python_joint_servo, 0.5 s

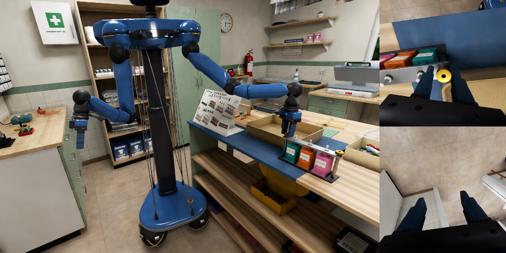R joints 46 -3 134 0 -112 34, 326 -471 181, 22 -23 -95, 96 20 18, 69. L joints 30 49 49 0 -97 52, 613 525 145, 0 0 -100, -99 13 0, 36. Torso joints 796. Base. Camera 1264 -247 555, -88 32 -36, 36 93 -5
right.servo_j([0.804, -0.053, 2.332, -0.002, -1.952, 0.588])
right.gripper.move(0.069)
left.servo_j([0.525, 0.849, 0.847, -0.003, -1.698, 0.913])
left.gripper.move(0.036)
torso.move(0.796)
base.move(0.000, 0.000, 0.000)

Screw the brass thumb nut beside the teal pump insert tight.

left.servo_j([0.527, 0.853, 0.837, 0.001, -1.695, 1.990])
